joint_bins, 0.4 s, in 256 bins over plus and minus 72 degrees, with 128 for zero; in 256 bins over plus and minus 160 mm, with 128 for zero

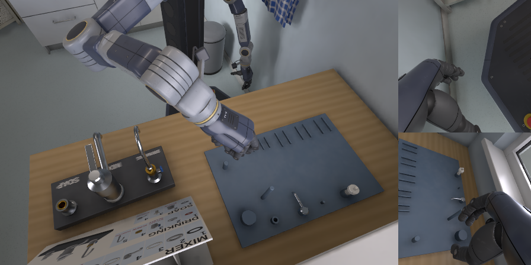R joints 81 77 -69 83 94 -77 -34, 481 -425 1042, 0 0 -100, 85 52 0, 39, tips 15 20 124, 24 74 125, 6 74 125, -10 40 66, -21 39 60. L joints -12 -19 14 37 23 -12 -24, 82 240 435, -49 0 -87, -87 0 49, 96, tips 15 12 123, 21 -106 124, 4 -106 125, -13 -107 122, -28 -104 102. Torso joints 605. Base. Camera 595 -645 1505, -35 36 -86, 72 69 0

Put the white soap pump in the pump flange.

128 128 128 128 128 128 128 104 128 128 128 128 128 128 128 128 128 128 128 128 128 128 128 129 128 128 128 128 128 128 255 128 128 128 128 128 128 128 128 128 128 128 128 128 128 128 128 148 184 133
